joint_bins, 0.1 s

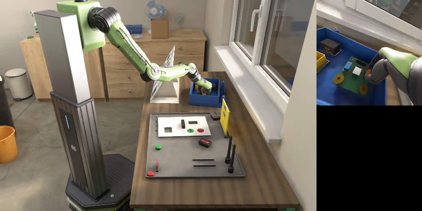R joints 17 29 65 -57 67, 546 -479 59, 17 8 -98, 42 -91 0, 8, tips 15 30 124, 16 59 126, 7 45 63, -11 43 55. Torso joints 811. Base. Camera -780 -1193 825, 67 56 -49, 63 -77 -2

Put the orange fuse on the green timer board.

133 127 122 122 124 0 128 128 128 128 128 128 128 128 128 128 128 128 128 128 128 128
